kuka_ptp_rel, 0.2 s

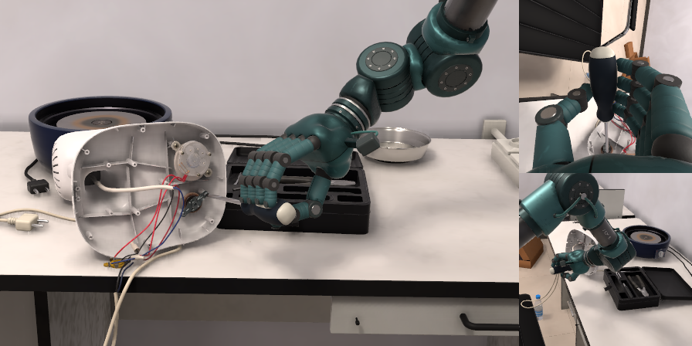R joints -15 50 100 -65 34 -60, 418 380 124, -50 64 -58, -13 60 79, 24, tips 0 -23 145, 35 19 146, 12 19 146, -12 18 146, -35 16 147. Camera -571 403 510, 94 -1 -33, 0 -100 2

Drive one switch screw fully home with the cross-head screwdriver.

PTP_REL {A1 1.57, A2 2.80, A3 -0.39, A4 -4.75, A5 -1.82, A6 -0.04}
GRIP(9.2)
